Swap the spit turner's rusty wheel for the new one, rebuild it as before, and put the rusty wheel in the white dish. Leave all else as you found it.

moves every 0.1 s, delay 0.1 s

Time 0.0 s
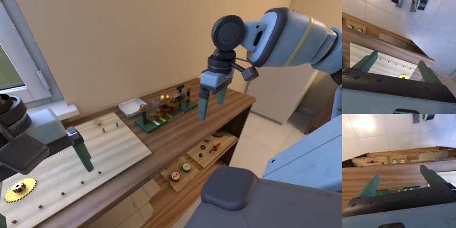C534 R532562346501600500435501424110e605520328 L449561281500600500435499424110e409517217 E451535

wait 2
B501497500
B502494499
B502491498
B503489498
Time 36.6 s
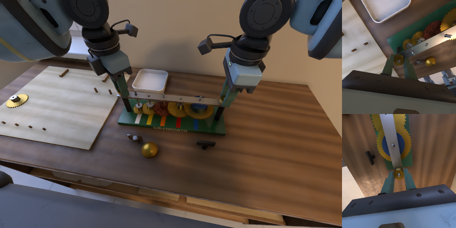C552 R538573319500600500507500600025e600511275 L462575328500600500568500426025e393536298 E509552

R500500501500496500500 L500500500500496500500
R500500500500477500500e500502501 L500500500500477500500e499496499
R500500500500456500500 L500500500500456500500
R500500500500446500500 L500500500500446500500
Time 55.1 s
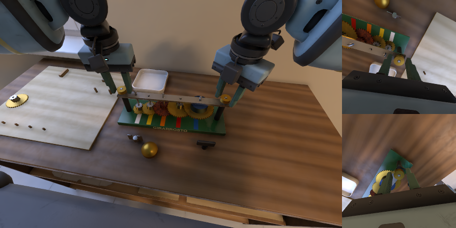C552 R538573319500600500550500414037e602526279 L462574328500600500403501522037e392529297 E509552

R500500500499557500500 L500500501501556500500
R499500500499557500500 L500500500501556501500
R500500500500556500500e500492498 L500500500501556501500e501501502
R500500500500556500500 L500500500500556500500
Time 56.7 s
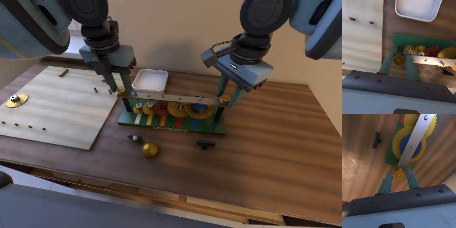C552 R538573319500600500468500595037e600513276 L462574328500600500591500459037e393534298 E509552

R500500500500544500500e498491497 L500500500500544500500
R500500500500521500500 L500500501500522500500
hold
L500500500
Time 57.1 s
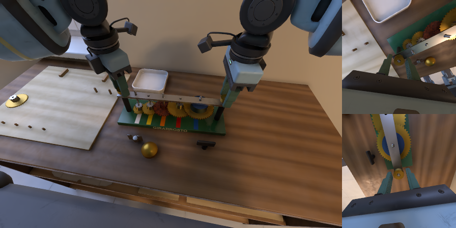C552 R538573319500600500507500600037e599510275 L462574328500600500568500426037e393536298 E509552

R500500500500500500476 L500500500500499500476
hold
hold
hold
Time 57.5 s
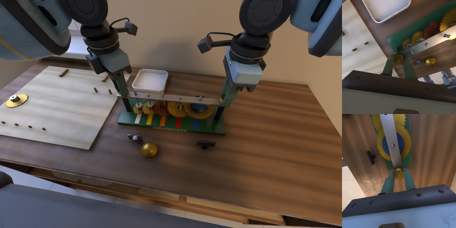C552 R538573319500600500508500600025e599510275 L462574328500600500568500427025e393536298 E509552

R500500501500488500500 L500500500500489500500e499495499
R500500500501467500500 L500500500500468500500
R500500500501453500500 L500500500499453500500
R500500500500448500500 L500500500499448500500
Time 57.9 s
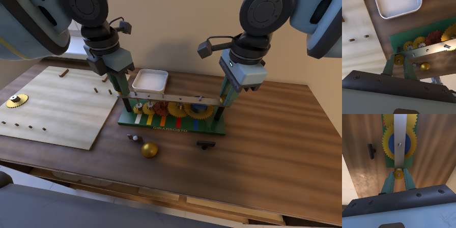C552 R538573319500600500467500594025e600513276 L462574328500600500591500459025e393535298 E509552

R500500500500448500500e502508502 L500500500500448500500e499496500
R500500500500447500500 L500500500500448500500
R500500500500447500500e503508501 L500500500499447499500
R500500500500447500500 L500500500499447499500
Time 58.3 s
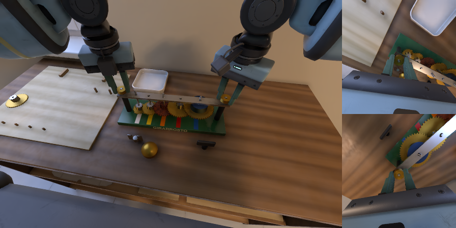C552 R538573319500600500410500544025e601516277 L462574328500600500594500535025e393533298 E509552

R500500500500447500500e502506501 L500500500500448499500e499496500
R500500500500448500500 L500500500500448500500
R500500500500448500500 L500500500499447499500
R500500500500447500500e502507501 L500500500500447499500e499496499
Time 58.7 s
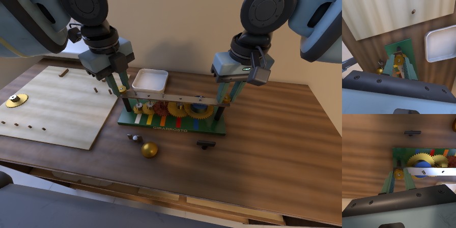C552 R538572319500600500405500468025e602520278 L462574328500600500542500591025e393532297 E509552

R500500500500447500500 L500500500500448500500
R500500500500447500500 L500500500499448500500
R501500500500447500500e502505500 L500500500499448500500e499496500
R501500500500447500500 L500500500500448500500
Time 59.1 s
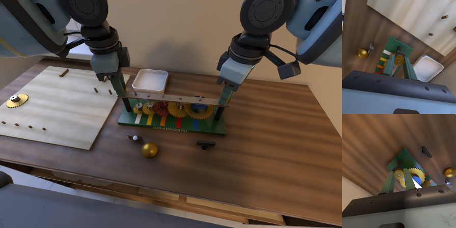C552 R538573319500600500456500410025e602523278 L462574328500600500467500594025e393531297 E509552

R501500500500447500500 L500500500499447500500
R501500500500448500500e500505501 L500500500499447499500e499497500
R501500500501448500500 L500500500500447499500
R501500500501447500500 L500500500499448499500e500496499
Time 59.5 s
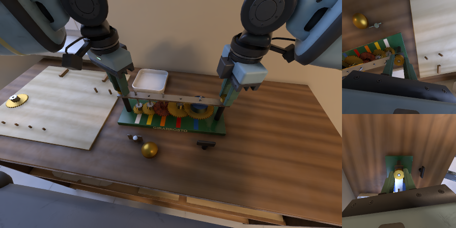C552 R538572319500600500532500405025e602525279 L462574328500600500410500543025e393529297 E509552

R501500500500447500500e501503500 L500500500499448499500
R501500500500447500500 L500500500499447500500
R500500500500447500500 L500500500499447500500
R501500500500448500500 L500500500500448499500
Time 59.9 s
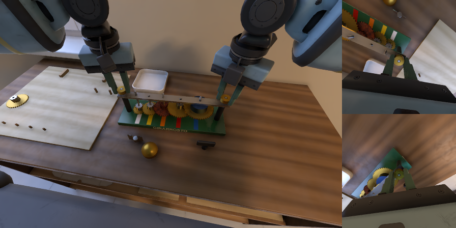C552 R538573319500600500589500455025e602528279 L462574328500600500405499467025e393528297 E509552

R500500500501447501500e501504500 L500500500500448499500e499494498
R500500500501447500500 L500500500499448500500
R500500500500459500500 L500500500499459500500
R500498500500480500500 L500498500500480500500
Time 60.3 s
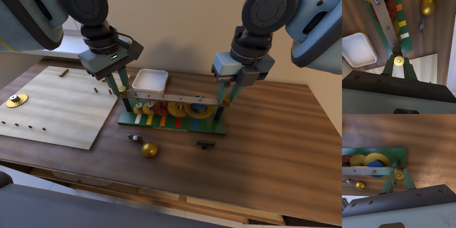C552 R538572319500600500597500526025e602530279 L462574328500600500450500413025e392526296 E509552

hold
R500498500 L500498500
L500499500500500500500
hold
hold
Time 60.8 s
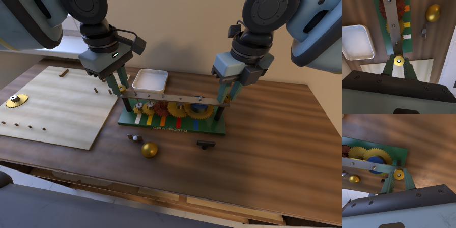C552 R538572319500600500595500530025e602530279 L462573328500600500454500411025e392526296 E509552

R500495500 L500495500
R500490500 L500490500
R500487500 L500487500
R500486500 L500487499500501500500
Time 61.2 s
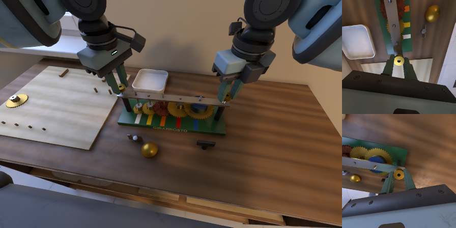C552 R538569319500600500595500530025e602528279 L462570328500600500454500411025e393524296 E509552

R501484500500504500500e499488498 L499487498500504500500
R504484500500509500500 L498487495500508500500
R511488500499512500500 L495493488500511500500e492495494
R517494501499513500500 L492500481500514500500
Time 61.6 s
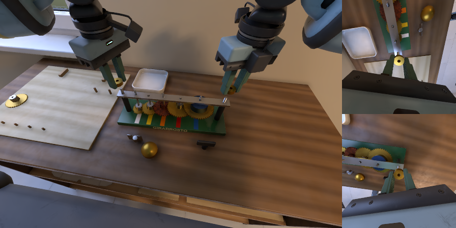C552 R539562319500600500598500521025e602523278 L462565327500600500447500415025e391522294 E509552

R521505501500515500500 L491508478500516500500
R523515501500517500500 L490514478500517500500
R523520502500517500500 L491517479500518500500
R522522502500517499500 L492519480500518500500
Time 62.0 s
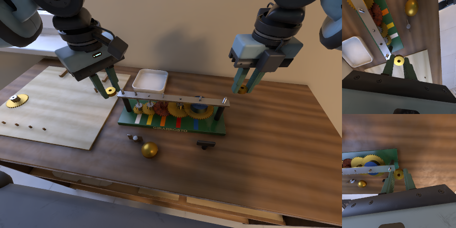C552 R548566320500600500600500498025e609527274 L458569317500600500428501431025e385526291 E509552

R520523501500518499500 L492521481500518501500
R519525500500518500500 L492521482500517501500
R518525501500517500500 L493522483499517500500
R517525501500517500500e510508492 L494524485499517500500
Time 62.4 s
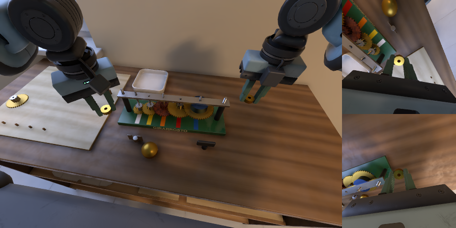C552 R557576321500600500596500472025e615533271 L455578309500600500412500452025e380531288 E509552

R515526501500518500500 L494525486500517500500
R514527501500518500500 L495525487500518500500
R513528500500517500500 L496526490500517500500
R511526501501517500500 L497525493500516500500
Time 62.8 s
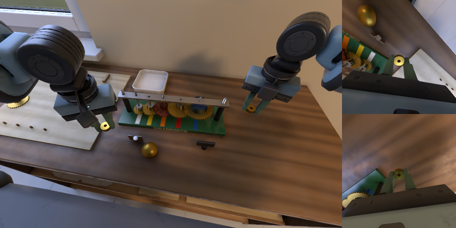C552 R563589321500600500585500448025e619538268 L452590304500600500403500477025e377537286 E509552

R508522500500514500500 L498522496500514500500
R504517500500510500500 L499517498500510500500
R501512500500505500500 L500511499500505500500
R500508500500502500500 L500507500e499500500
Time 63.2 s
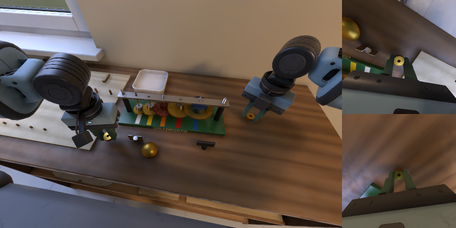C552 R566597322500600500574500433025e620542267 L452598302500600500400500495025e376540285 E509552

R500506500e500500501 L500506500e500499500
R500506500 L500505500500500500500
hold
hold
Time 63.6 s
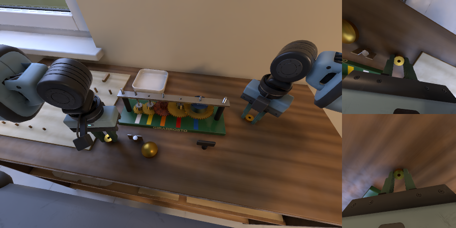C552 R566598322500600500573500432025e620541267 L452600302500600500400500495025e376539285 E509552

R500503500 L500502500
R500501500500500500511 L500501500500500500511
R500500500
hold
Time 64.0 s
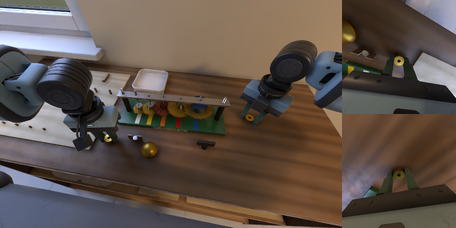C552 R566598321500600500573500432036e620541267 L451599302500600500400500496025e376539285 E509552

hold
hold
hold
R500499500 L500499500
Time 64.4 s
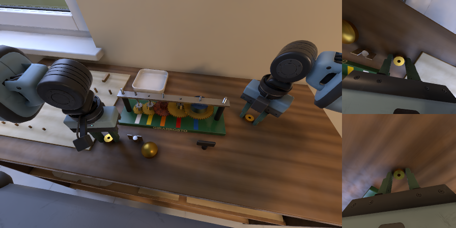C552 R566598321500600500573500432036e620541267 L452600302500600500400500496036e376539285 E509552

R500492500 L500495500
R500482500500501500506 L500491500
R497471500500505500500 L500490500
R492462501500511500500 L500491500500504500500
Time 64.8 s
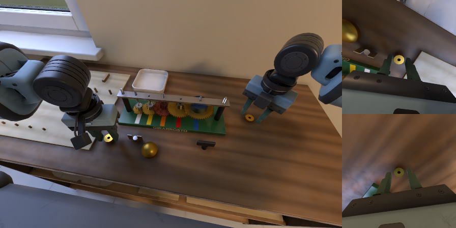C552 R566591321500600500571500430042e620538267 L452597302500600500400500495036e376538285 E509552

R483458501500515500500e489478509 L500494500500523500500
R473458502499517500500e483475513 L500498500500543500500
R465462502499517500500 L500500500500553500500
R459468502500517500500 L500501501501556500500
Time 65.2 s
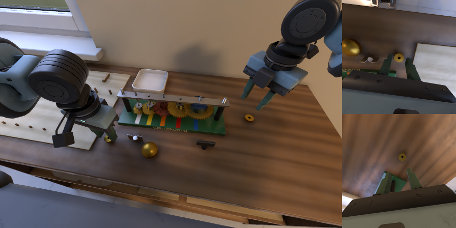C552 R555574322500600500553500415042e613529272 L452596302500600500411500546036e376538285 E509552

R454475502500517500500 L500501501501556500500e500500500
R451480502500517500500e464483520 L499499501500552500506
R449484502500517500500e461484519 L497492506500536500500
R449487502500517500500e460486517 L494485514500519500500
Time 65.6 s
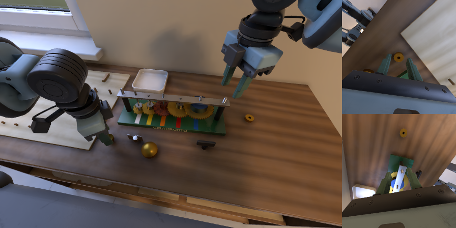C552 R535564322501600500529500404042e597521280 L451594303500600500463500593042e376537284 E509552

R448492502500517501500 L490476523500514500500
R448495503500517501500 L487468531500515500500
R449500502500517500500 L485465535500516500500
R452504502500516500500e458497509 L484464537501517500500
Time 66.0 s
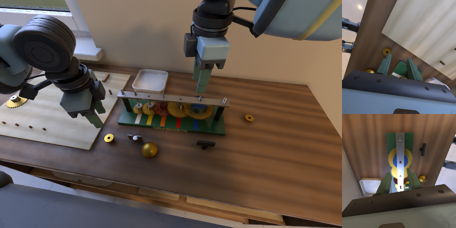C552 R513562323500600500504500400042e578519287 L446582315500600499485501599042e375533283 E509552

R463509502500513500500e468498505 L484466536501517500500
R476510501500509501500 L486470533501515500500
R488508501 L490479526501512501500
R497506500500501500500 L493490518500508501500
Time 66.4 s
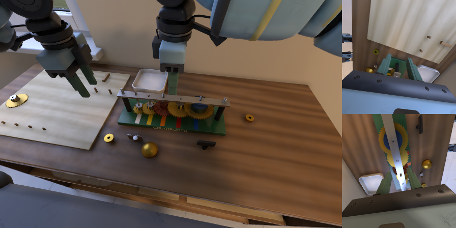C552 R501565324500600500490500401042e568519288 L439569328500600500507500600042e377530285 E509552

L496496509500504500500
hold
hold
hold
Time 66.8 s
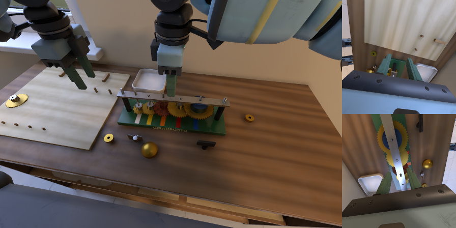C552 R501566324500600500490500401042e568519288 L438568331500600500510500599042e378529285 E509552

hold
R500509500
R500519500
R500522500
R500518501
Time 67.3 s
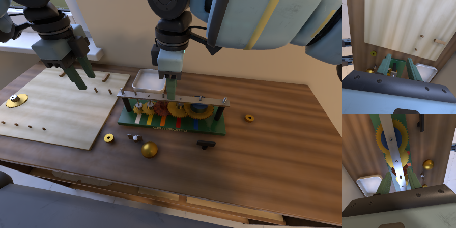C552 R501571323500600500490500401042e569523289 L438568331500600500510500599042e378529285 E509552

R500512500
R500507500
hold
hold
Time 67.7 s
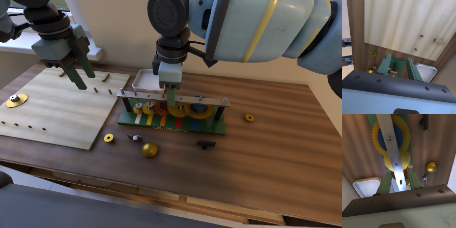C552 R501576324500600500490500401042e569525289 L438568331500600500510500599042e378529285 E509552

R500499500500500500469
hold
hold
hold
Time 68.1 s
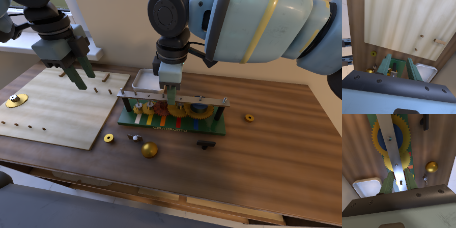C552 R501575324500600500490500401024e569525289 L438568331500600500510500599042e378529285 E509552

hold
hold
R500495500
R500489500
R499485500
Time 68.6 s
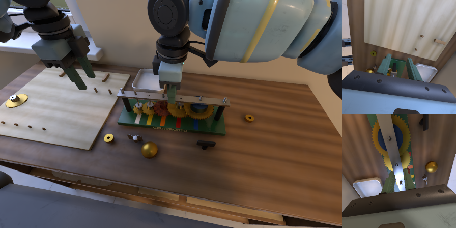C552 R501574324500600500490500401024e569524289 L438568331500600500510500599042e378529285 E509552

R499483500 L500500500
R500482500
R502483500e501489497
R507486502e506490496
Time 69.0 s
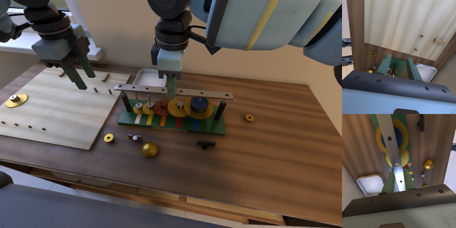C552 R501567324500600500490500401024e568520288 L438568331500600500510500599042e378530285 E509552

R516487504
R529490508
R539495510
R545501512
